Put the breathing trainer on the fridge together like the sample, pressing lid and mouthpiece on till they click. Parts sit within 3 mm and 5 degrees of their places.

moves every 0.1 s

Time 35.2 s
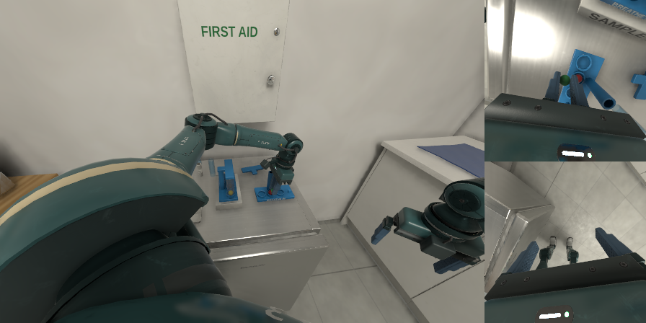C535 R597603298505600507584500446110e602572223 L532622369481598494477501597020e470548352 E551536

L532509532501490501500
L524508527501495501500
L512505516501498500500
L503502506
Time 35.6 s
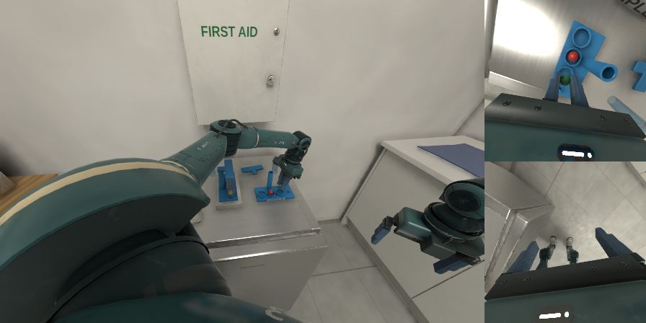C535 R597603298505600507584500446110e602572223 L540625377480598493469501595020e486552349 E551536

hold
hold
hold
hold
L500508501
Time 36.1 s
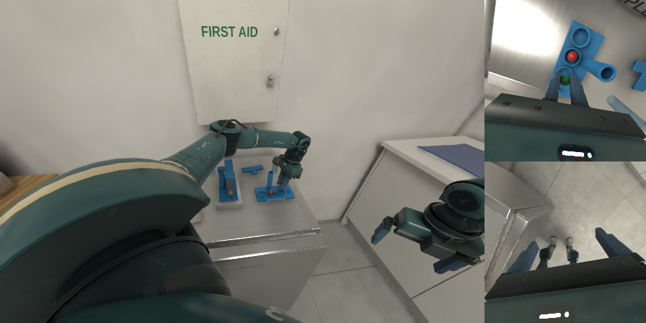C535 R597603298505600507584500446110e602572223 L540625378480598493470500595020e486552350 E551536

L500514501
L500515500
L501512500
L500510500
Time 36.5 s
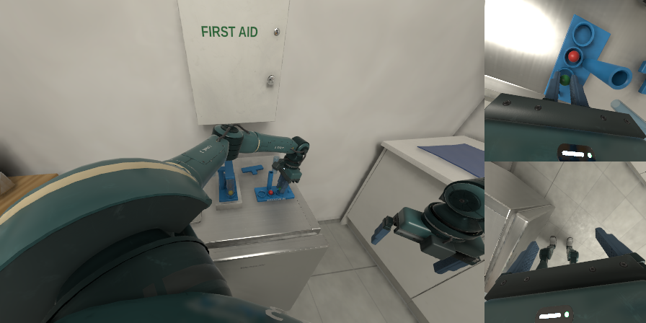C535 R597603298505600507584500446110e602572223 L540631378480598493470501595020e488554349 E551536

L500509500
hold
hold
L500500500
hold
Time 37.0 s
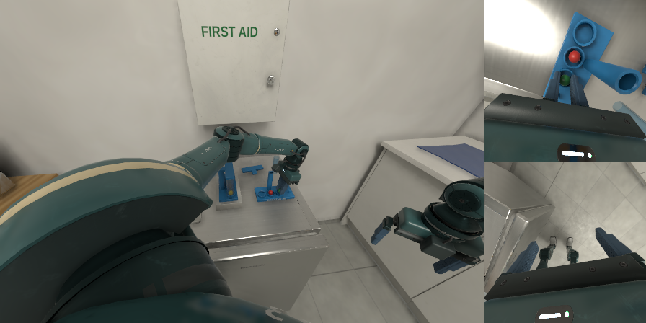C535 R597603298505600507584500446110e602572223 L540633378480598493470500595020e488556348 E551536

L500500500500500500515
L500500500500500500508
hold
hold
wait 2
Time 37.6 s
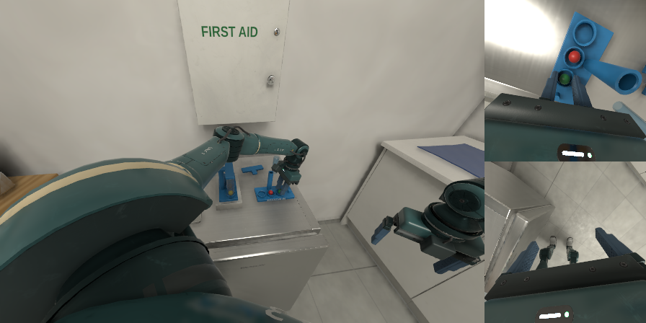C535 R597603298505600507584500446110e602572223 L540633378480598493470500595028e488556348 E551536

L500488500
L498477499501499500500
L490476493504492501500
L480484485507485502500
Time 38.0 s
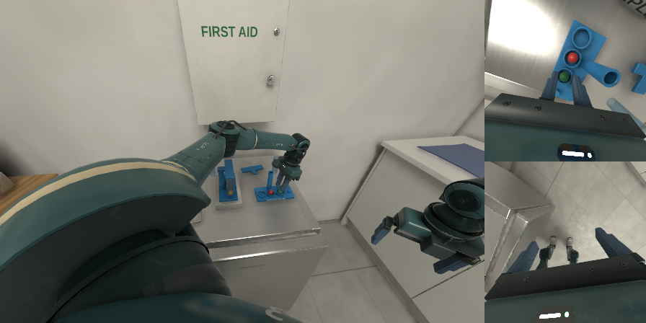C535 R597603298505600507584500446110e602572223 L539626377480598495466498594028e484552350 E551536

L469488476509479502500
L461490470511476502500
L457492467511475502500
L456494467511475501522
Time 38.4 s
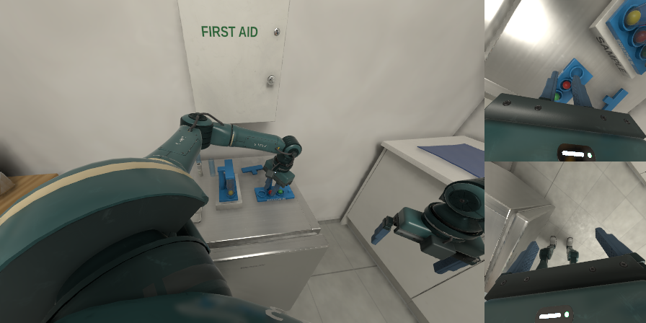C535 R597603298505600507584500446110e602572223 L524621365478597504438483576028e465548352 E551536

L456495468512475500500e456493496
L455495470512475500500e459493494
L453496473512474499500
L450498477513473499500
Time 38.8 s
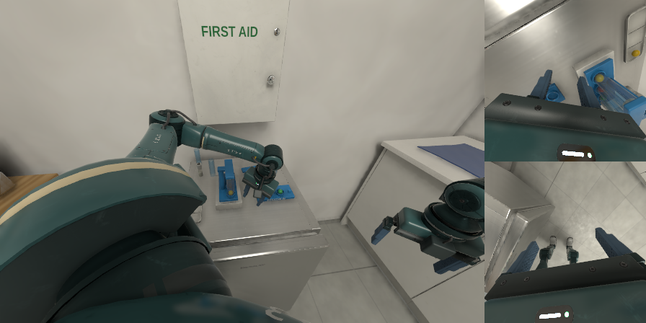C535 R597603298505600507584500446110e602572223 L505619352476596513415473544050e446545349 E551536

L447500484514473498500
L446502491515472497500
L446504500515472496500
L446505509514473495500
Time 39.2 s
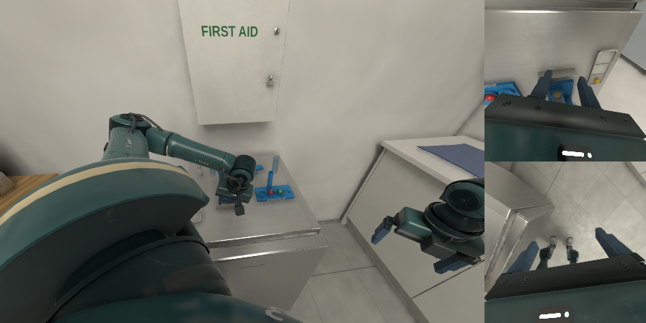C535 R597603298505600507584500446110e602571223 L482619348473593524404472501050e426545341 E551536

L447507517514474494500
L449508522515475494500
L452509526515475494500
L456509529515476493500e475495474
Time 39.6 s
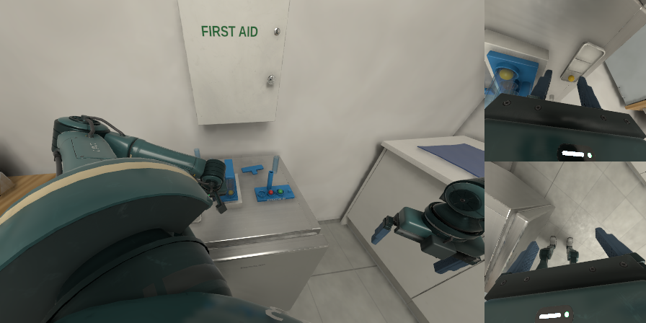C535 R597603298505600507584500446110e602571223 L461622356471590533409485460050e410541327 E551536

L464508528513480493500e483499480
L474506524510485494500e490500487
L486504515506491497500
hold
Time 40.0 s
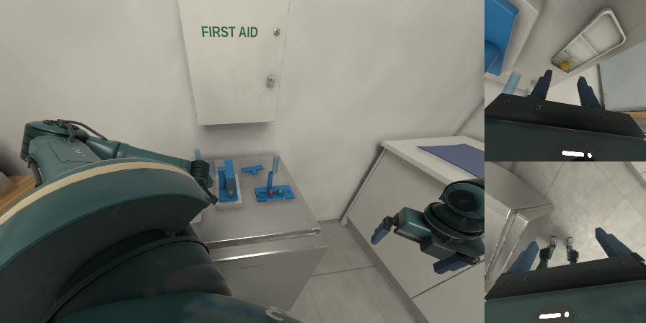C535 R597603298505600507584500446110e602572223 L449625366469587539421500439050e405541321 E551536

L500500501
hold
L500501500500500500482
L498509503
